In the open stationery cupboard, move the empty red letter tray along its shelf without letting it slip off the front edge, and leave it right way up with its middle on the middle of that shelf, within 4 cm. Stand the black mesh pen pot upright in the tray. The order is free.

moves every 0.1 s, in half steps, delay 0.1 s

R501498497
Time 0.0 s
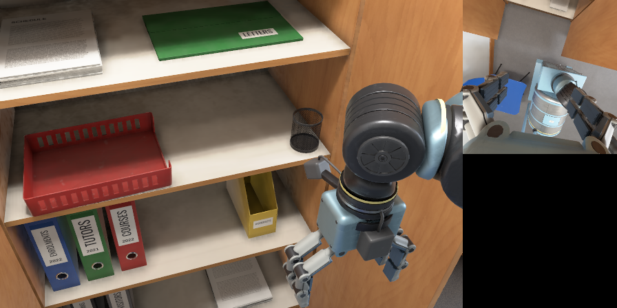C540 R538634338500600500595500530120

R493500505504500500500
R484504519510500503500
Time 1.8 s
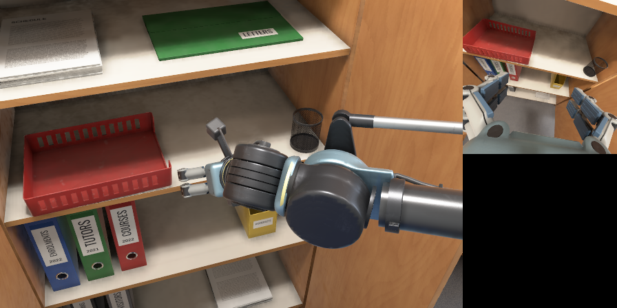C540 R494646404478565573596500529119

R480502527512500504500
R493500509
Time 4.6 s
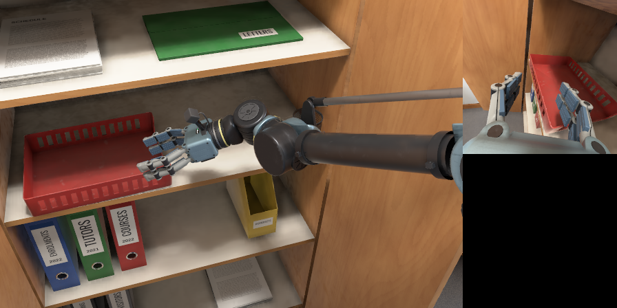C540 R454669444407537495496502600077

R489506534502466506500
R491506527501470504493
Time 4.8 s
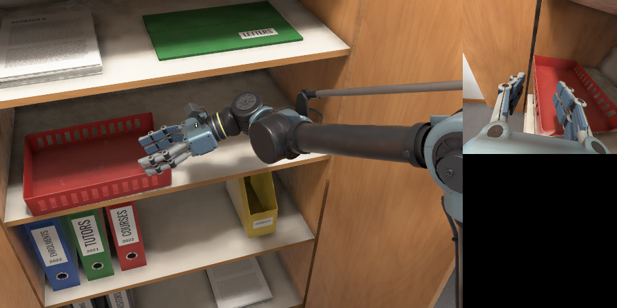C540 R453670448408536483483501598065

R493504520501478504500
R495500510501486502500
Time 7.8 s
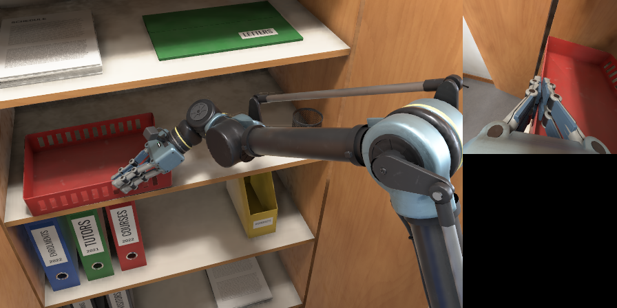C540 R435689444420553473467499594003

hold
hold
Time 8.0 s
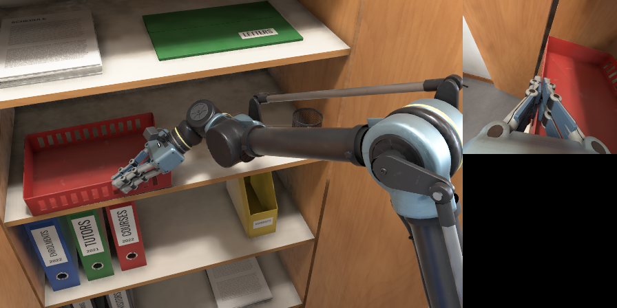C540 R435689444420553473467498594003

R513496506
R527496515
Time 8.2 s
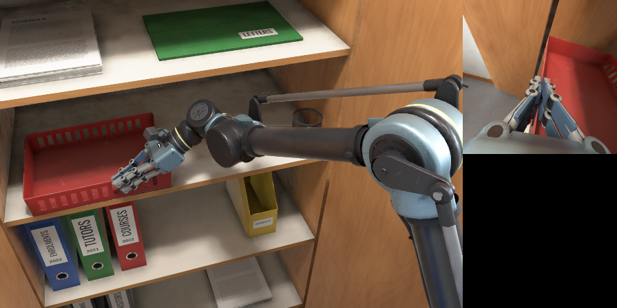C540 R435689444420553473467498594003

R544498531
R555498539496504500500
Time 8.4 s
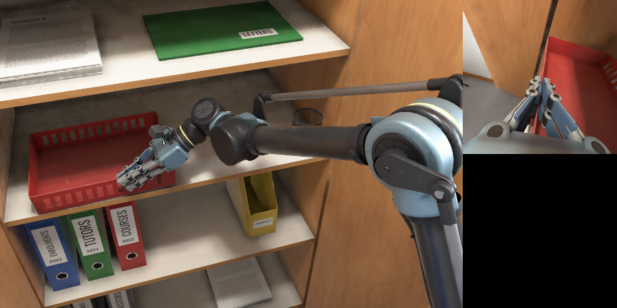C540 R439689446420553473466498594003

R566498546
R572498550497506497500
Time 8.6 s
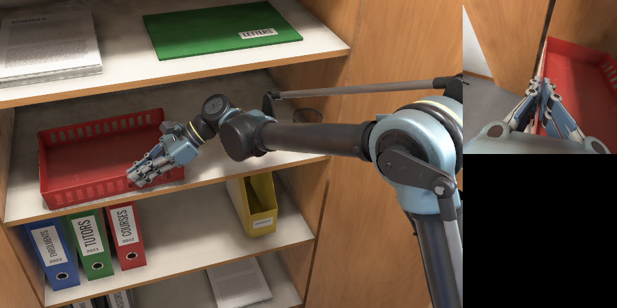C540 R445689451419552473467498594004

R573498552
R573498552
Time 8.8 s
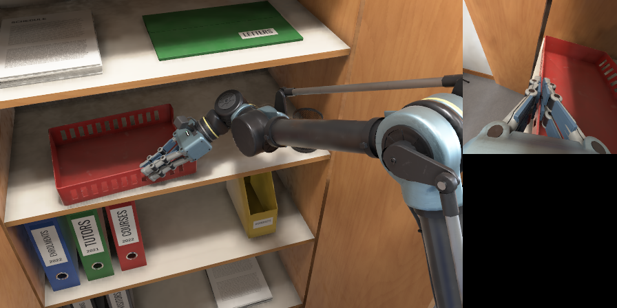C540 R453689456419553473467498594004

R572498550495506498500
R570498550
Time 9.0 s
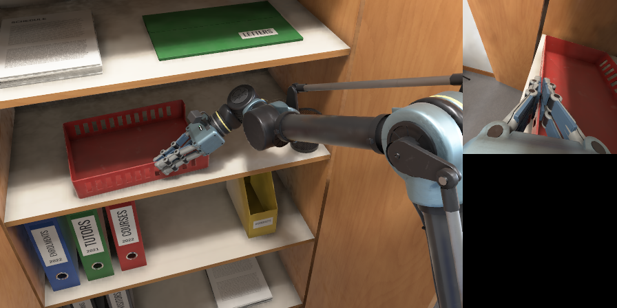C540 R460689462419553474468497595004

R567498547
R562498545495506498500
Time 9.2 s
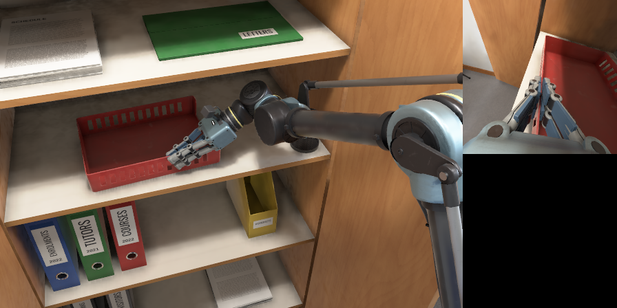C540 R466689466419553474468498595004

R549498533
R534498521
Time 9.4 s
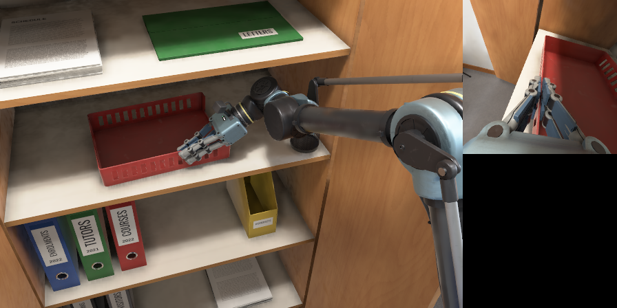C540 R474689472419552475469498595004

R519498510497504497500
hold
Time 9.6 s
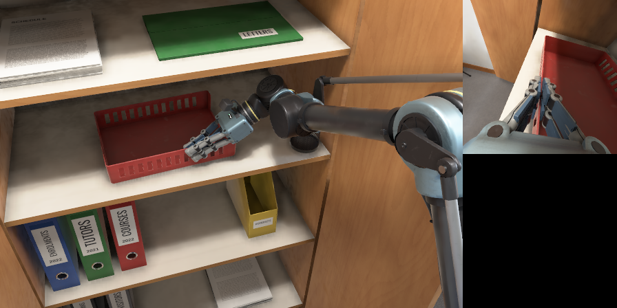C540 R477689474419552475469498595004

hold
hold
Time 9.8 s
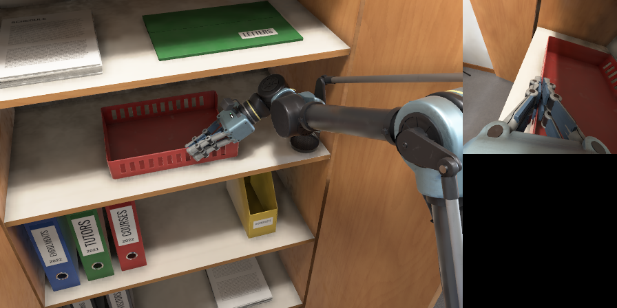C540 R477689474419553476470498595003

R499498498496502500529
hold
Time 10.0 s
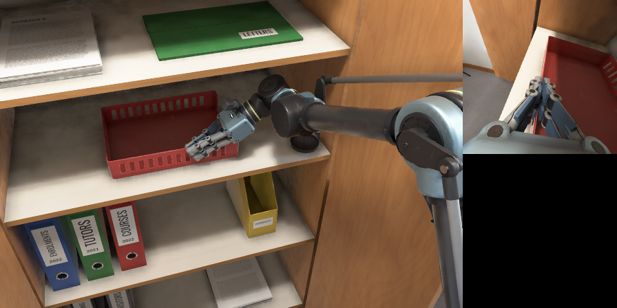C540 R477689474419553476471498596003

R499496498
hold
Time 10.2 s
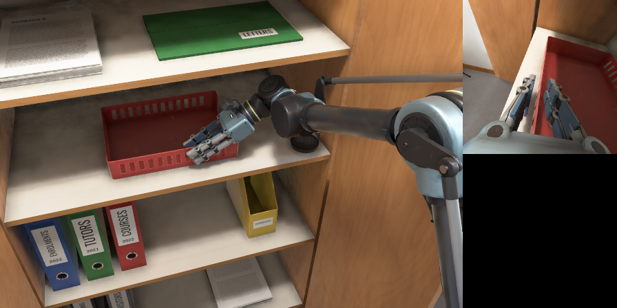C540 R477689474418553476471499596033

hold
hold
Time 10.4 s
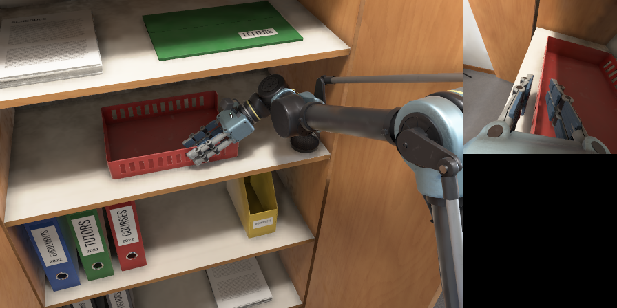C540 R477689474419553476471500596035

R496480495498500505504
R491462493496500512514
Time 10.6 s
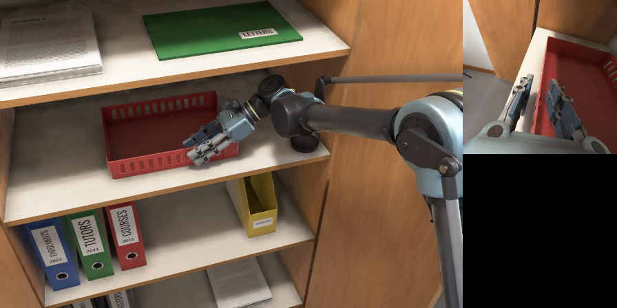C540 R477689474418552475471500596035

R486438486494500524500
R484424485492504529500
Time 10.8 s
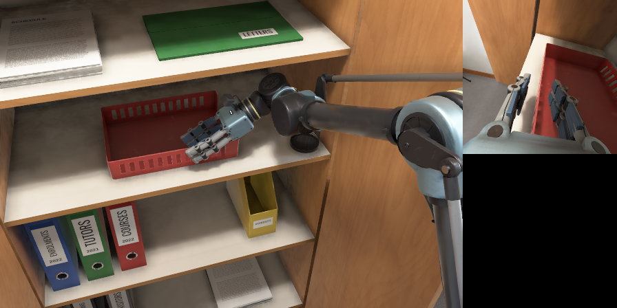C540 R476684473416547475471500596049

R490438491494518524500
R499466498498530511500
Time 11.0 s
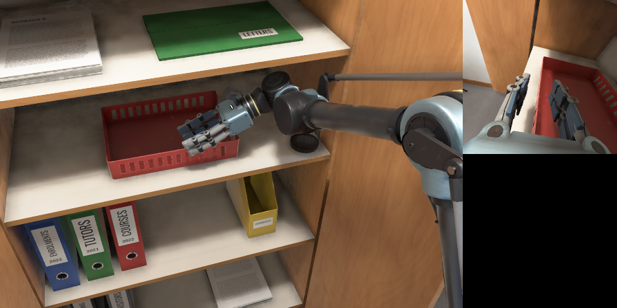C540 R474676472411538475474500596049

R507484502500538504500
R510490505501540502500
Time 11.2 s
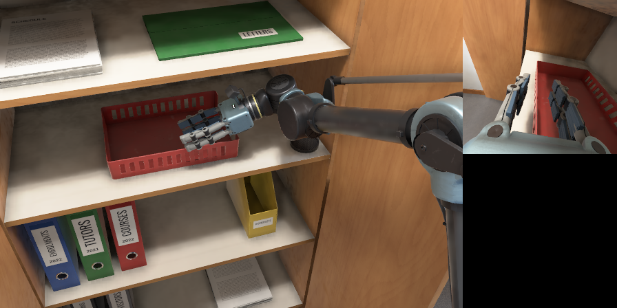C540 R474674472407535486485500599049

R510494505500540500500
R510494505500540500500
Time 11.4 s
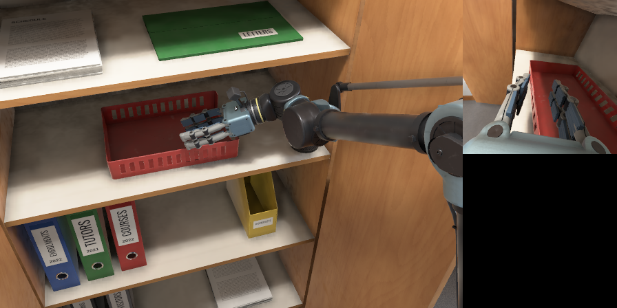C540 R475673473406534500500500600049

R510494505500542500500
R512494504500542500500
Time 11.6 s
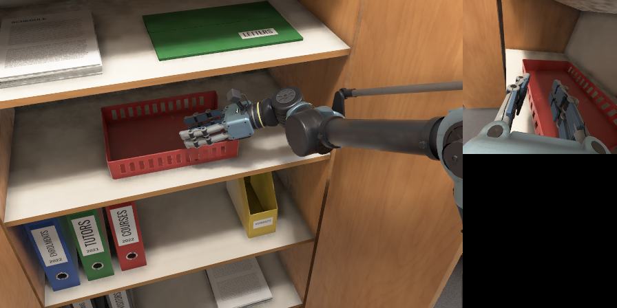C540 R476673474407534513514501599049

R510494505500542500500
R510496505499540498500
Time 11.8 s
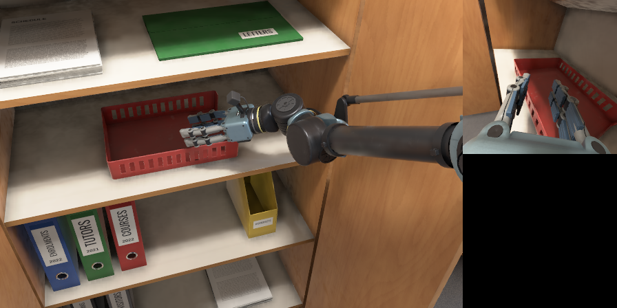C540 R477673474410534526529501596049

R510496505499540498500
R510494503499542498500
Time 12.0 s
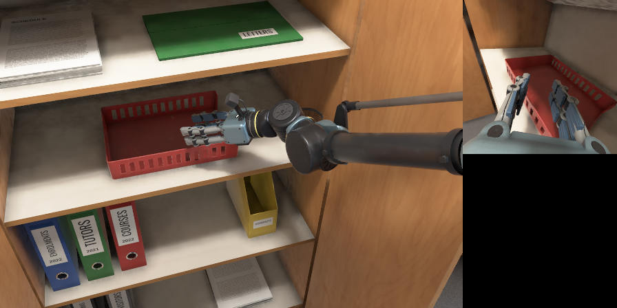C540 R478673475415535539542501591049

R510494503500542500500
R512494504500540500500
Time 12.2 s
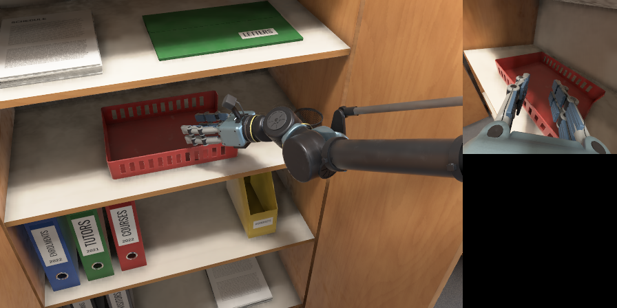C540 R479672476422536551555501584049

R510494505500536500500
R509492501499532498500
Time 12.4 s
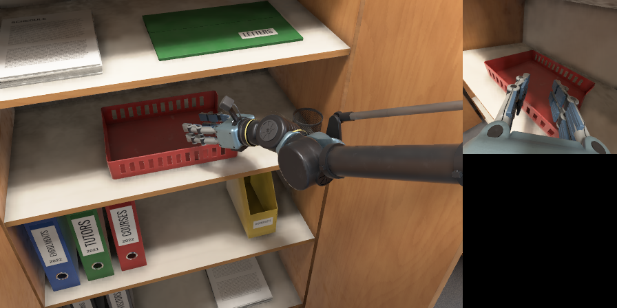C540 R480672476429536561566502575049

R507494502499530498500
R507494502502530499500
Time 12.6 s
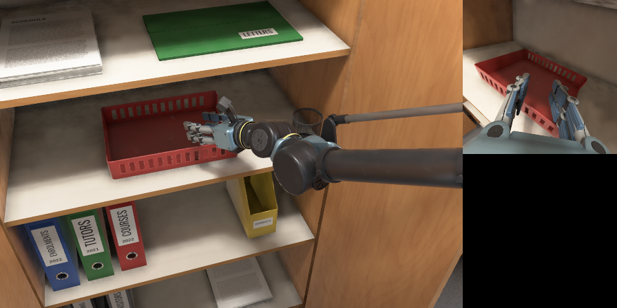C540 R481672477437536568574502567049

R507496502502530499500
R507494502500530500500
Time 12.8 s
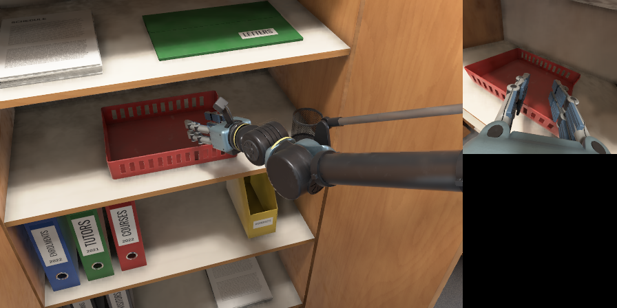C540 R482671477444536575581501559049

R507494502500532500500
R510494503500536500500
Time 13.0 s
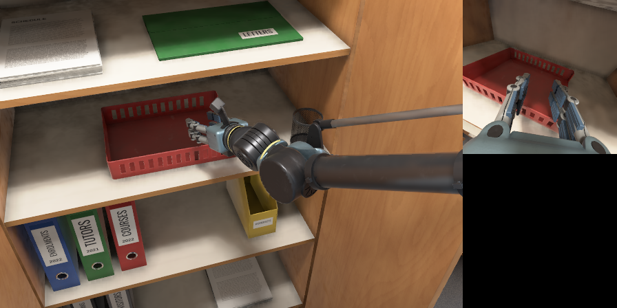C540 R483671478453536580586501550049

R511494502499540498500
R512494504499540498500
